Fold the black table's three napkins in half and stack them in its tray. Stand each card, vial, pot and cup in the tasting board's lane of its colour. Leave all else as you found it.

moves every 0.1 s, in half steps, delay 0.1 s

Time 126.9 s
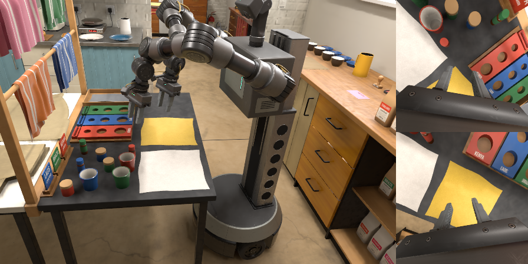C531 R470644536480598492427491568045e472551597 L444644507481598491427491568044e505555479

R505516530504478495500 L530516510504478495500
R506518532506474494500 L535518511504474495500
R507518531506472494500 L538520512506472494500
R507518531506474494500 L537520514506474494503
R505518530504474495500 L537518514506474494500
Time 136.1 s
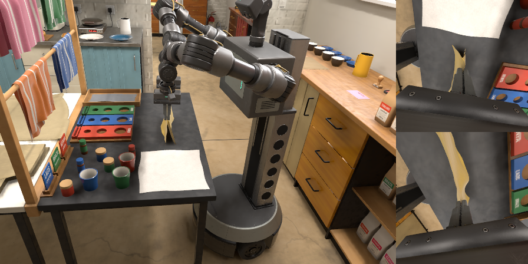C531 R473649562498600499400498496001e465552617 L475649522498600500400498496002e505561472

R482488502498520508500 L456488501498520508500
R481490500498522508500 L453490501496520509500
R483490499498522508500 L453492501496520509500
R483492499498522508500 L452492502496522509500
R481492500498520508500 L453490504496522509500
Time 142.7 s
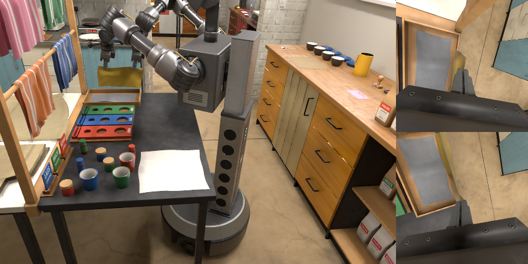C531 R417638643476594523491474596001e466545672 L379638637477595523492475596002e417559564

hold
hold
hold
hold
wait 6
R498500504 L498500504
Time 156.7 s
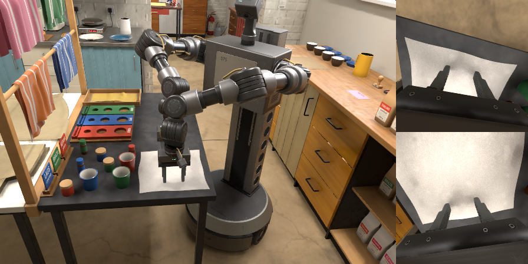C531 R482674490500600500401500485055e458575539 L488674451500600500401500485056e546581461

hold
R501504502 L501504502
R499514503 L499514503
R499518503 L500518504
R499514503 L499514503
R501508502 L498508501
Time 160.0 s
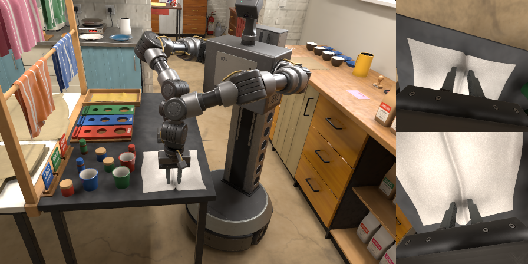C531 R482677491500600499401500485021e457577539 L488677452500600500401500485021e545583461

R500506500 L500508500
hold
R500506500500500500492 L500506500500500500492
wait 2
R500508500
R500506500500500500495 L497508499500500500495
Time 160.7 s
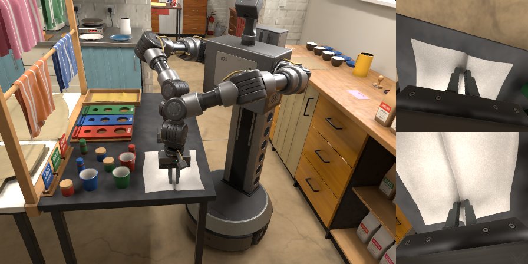C531 R482677491500600500401500485013e457577539 L488677452500600500401500485013e545583461

hold
L499506498
hold
R500508500502500499495 L499506498500500500495
hold
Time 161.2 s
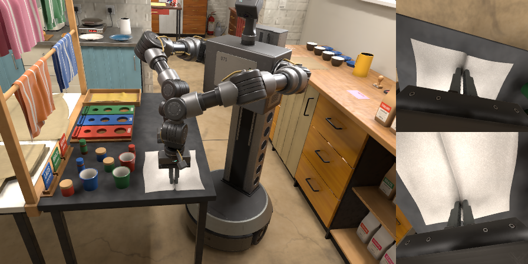C531 R482677491500600499401500485002e457577539 L488677452500600500401500485002e545583461

R500506500 L500508500
hold
hold
L500506500
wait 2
R500498500 L500498500
R500488500500498500500 L500488500
R500472500 L499470498
R501456502 L500456500
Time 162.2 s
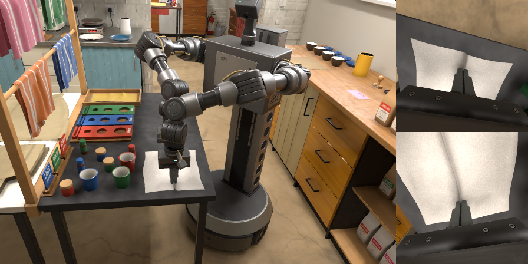C531 R482676490500600500401500485001e457577539 L488676452500600500401500485002e546583461

R501446502 L501446502
R501442502 L501442502502500499500
R502442499 L500440500
R500442500 L500442500
R500442500 L498442501
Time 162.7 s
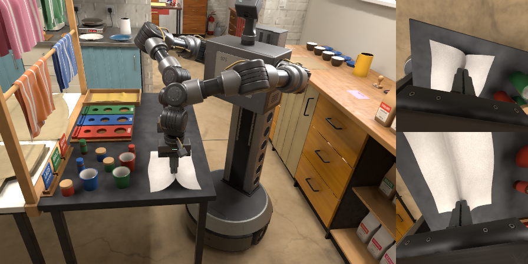C531 R482663491500600500401500484001e457568542 L488663452500600500401500485002e547574462

R498442501500502500500 L498442501500502500500
R496446505499504503500 L492446505499504503500
R493450507498506504500 L485452507496506505500
R489456512495510508500 L475456513494510506500
R484462517494512509500 L467460516494512509500
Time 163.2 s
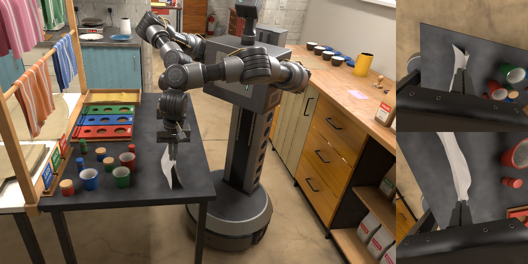C531 R482649491499600499401498487001e458559546 L487649452499600499401498487002e548566465

R481466519492514510500 L462466519492514510500
R479468520493516511500 L457468518491516512500
R478470521491518512500 L456470520491518512500
R479470520491518512500e498468527 L456470520491518512500
R478468521491518512500 L456468520490518514500
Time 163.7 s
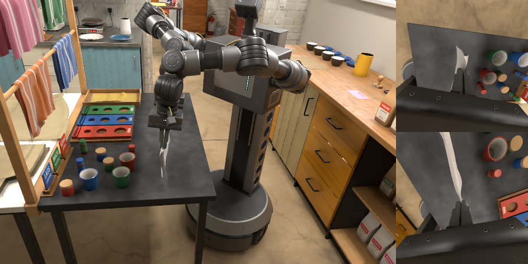C531 R477640496489599493401489500001e456552552 L477640457490599493401490501002e546561470

R478468521491516512500 L457468522490516514500
R477468519491516512500e509464525 L457468522491516512500e495478522
R478470518491516512500e519456526 L456468520491516512500
R480472517493516511500e518462522 L462470519491516512500
R484476517494514509500 L468476517493514511500
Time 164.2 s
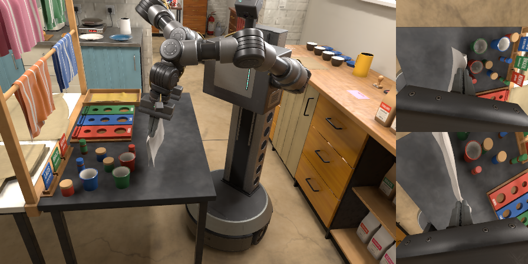C531 R471632501477597487403479516001e458542559 L466632462478597488403480516002e544556476

R487482510495510508500 L479484511495510508500
R492488505496506505500 L483490506498506504500
R497496502499504503500
hold
R501500502 L500500500498500501500
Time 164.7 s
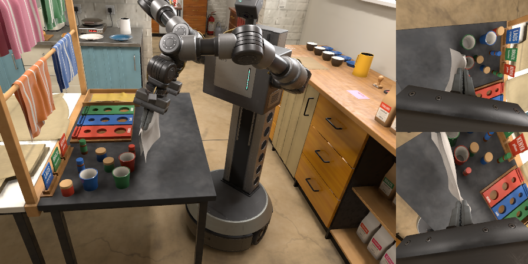C531 R468628503471595485406475525001e459539561 L460628465471595486406475525002e543554478

hold
hold
hold
hold
hold
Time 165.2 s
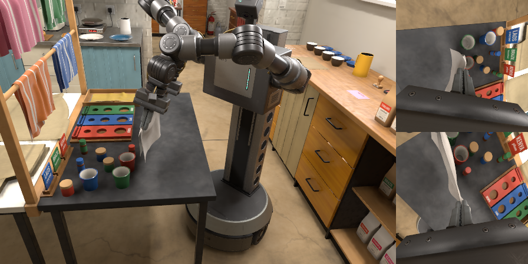C531 R468628503471595486407475525001e460539561 L460628465471595486406475525002e543554478

hold
hold
hold
hold
hold
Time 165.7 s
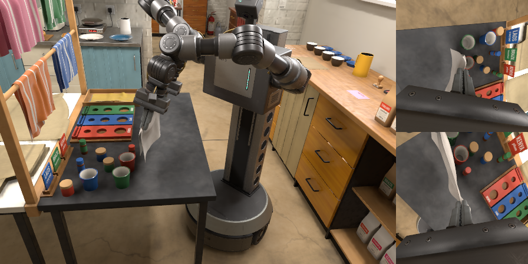C531 R468628503471595486407475525001e459539561 L460628465471595486406475525002e543554478

hold
hold
hold
B500500499
B501500494
B502500487
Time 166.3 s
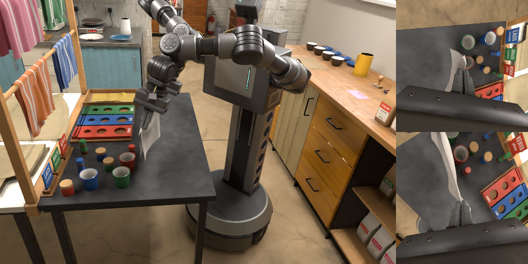C531 R468628503471595486407475525001e459539561 L460628465471595486406475525002e543554478

B504500479
R497500502 B507500471
L497500502 B509500464
B510500459
B512500451
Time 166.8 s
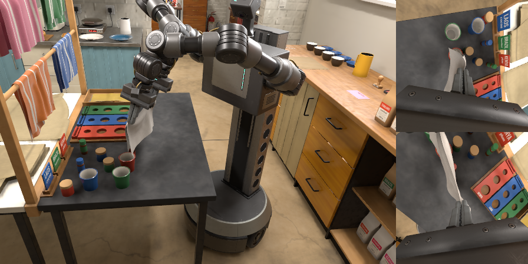C531 R457628513469595489410475535001e456539570 L445628476469595489410475535002e531554479

L501500502500502500500 B513499445
R499500503 L499500503 B514499439
B515499434
B516499429
R499498503 L498500501 B517499424
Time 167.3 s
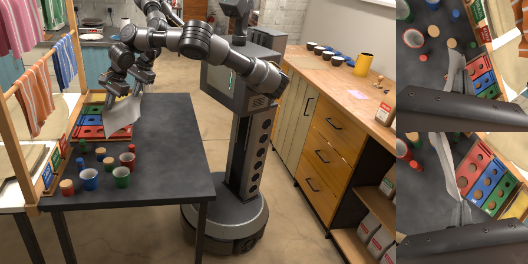C531 R438628535467595497420475555001e449539590 L417628502468595497421475556002e503554485

B518499422
B518499420
R501500502 B518498419
B519498418
B518498420
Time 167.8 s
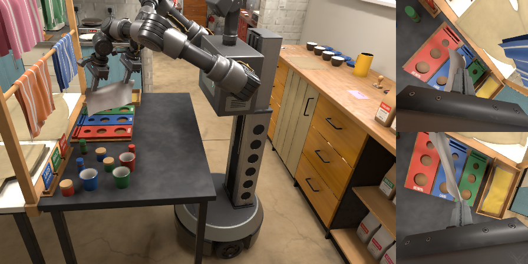C531 R421628572468595507441475577001e449539620 L391628546469595507441475577002e468554504

B518498421
B517498422
B517498425
B516498429
B515499434
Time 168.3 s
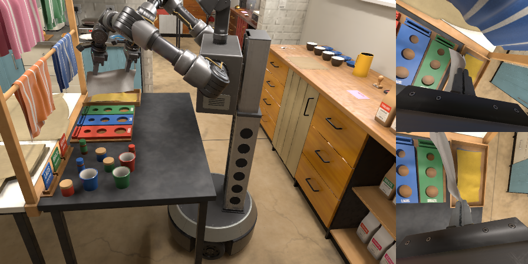C531 R416628610471595516466475591001e457539648 L380628594472595516467475591002e440554531

B514499440
R502498496 B513499443
B511499449
B509499456
L501498497 B508499463
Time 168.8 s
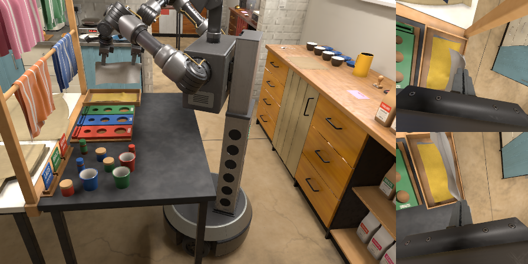C531 R419628637475595521486475596001e468539667 L380628629476595521486475596002e426554556

L500498496 B506499469
R501500497 B504499478
B502499486
R500498496 L500500496
hold
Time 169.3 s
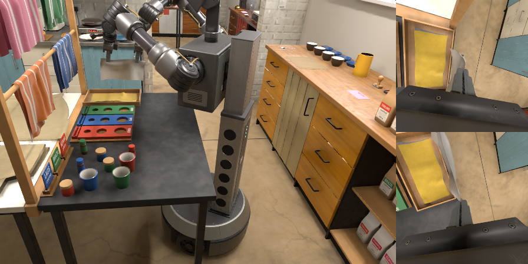C531 R422628647477595523494475597001e474539673 L383628642478595523494475597002e421554567

hold
hold
R501500502
hold
hold
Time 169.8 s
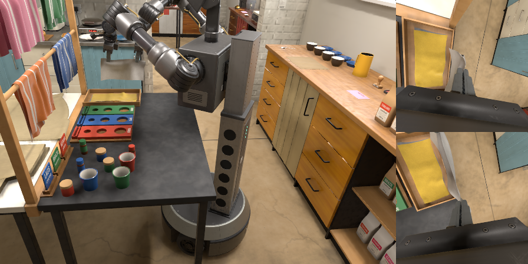C531 R422628647477595523494475597001e474539673 L383628642478595523495475597002e421554568

hold
B500500500
hold
hold
hold
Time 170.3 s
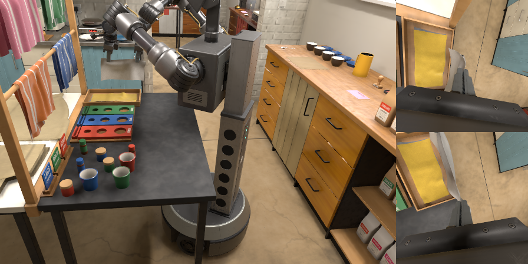C531 R422628647477595523494475597001e474539673 L383628642478595523495475597002e421554568

hold
hold
hold
hold
hold
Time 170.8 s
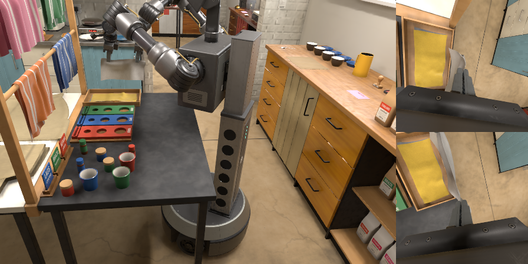C531 R422628647477595523494475597001e474539674 L383628642478595523495475597002e421554568

hold
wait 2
R497502502 L497502502
R493506507 L492506505
R487514510 L487514510
R482518513 L481518514
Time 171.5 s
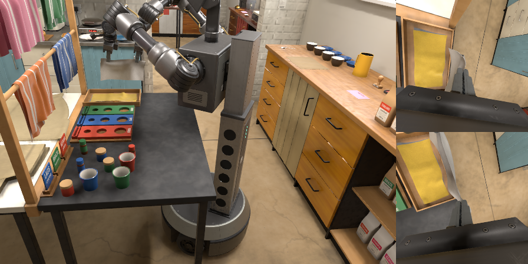C531 R421628647477595524494475597001e474539674 L382628643478595523495475597002e421555568

R477520517 L477520517501498502500
R477522519 L476522518
R477522519500498500500 L476522518
R477522519 L475522516
R478524518 L479524515501498502500
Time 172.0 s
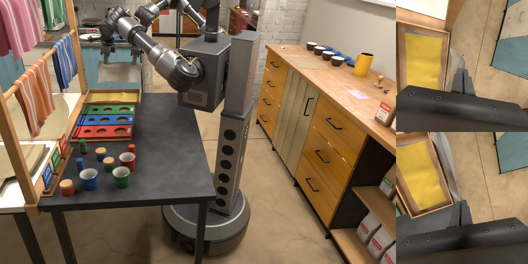C531 R416634651477595523494475597001e471544675 L377634647477595523494475597002e422561574

R481526514 L480526513
R485530507 L485530510
R492534503 L490534504
R496536500 L494536499
R498534497 L495534496
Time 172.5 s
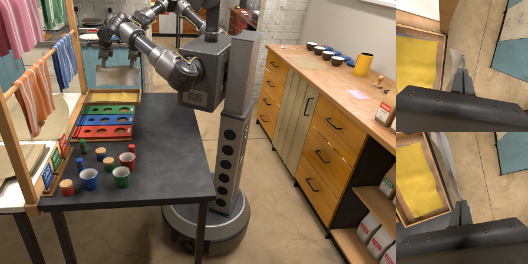C531 R411641654477595523493475597001e467549676 L373641650477594524493474596002e422568579

R499528487 L497530488
R500522477 L498522478
R500516469 L498514471
R501510464 L498510463
R500510462 L500510462
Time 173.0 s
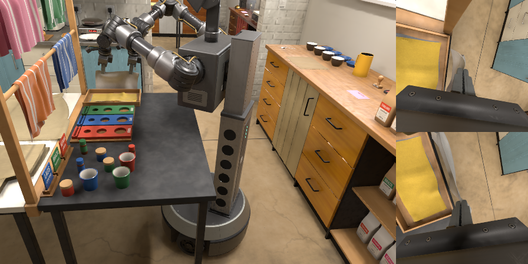C531 R411648651477595523493475596001e463554674 L372648646476594524493474596002e417571575

R500510462 L500508462
R501510464e490500469 L500510462
R501508464 L500510462
R501508464 L500510462
R501512464 L499512465
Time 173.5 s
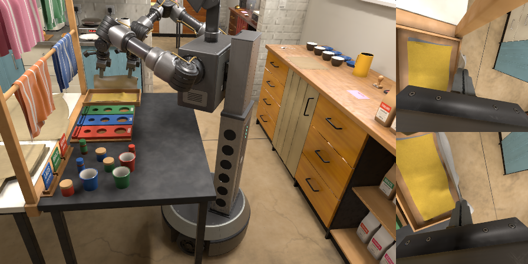C531 R411650641477595523493475596001e460555666 L372651636476594524493474596002e412569564

R501516464 L500516467
R502520466 L500520467
R502522468 L500522467e489500474
R502522468 L500522467
R502520468 L502522468
